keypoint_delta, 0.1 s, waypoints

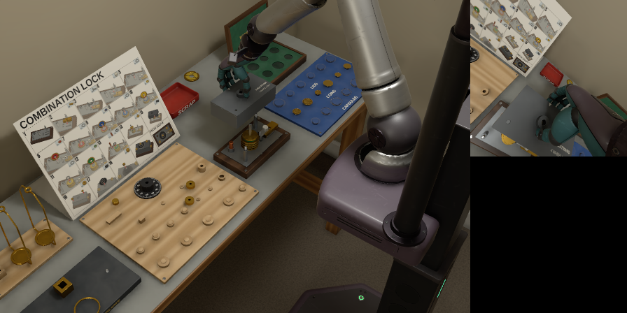R 9 1095 1333, 16 98 -12, -78 20 59, 56, tips 16 12 124, 20 83 125, 4 83 126, -13 82 121, -28 78 109. Base. Camera 1272, 0 71 70, 100 0 0

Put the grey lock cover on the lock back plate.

R523506458492501509513496490t499535492i500479497m500487498r501496499l500500500 B500500500
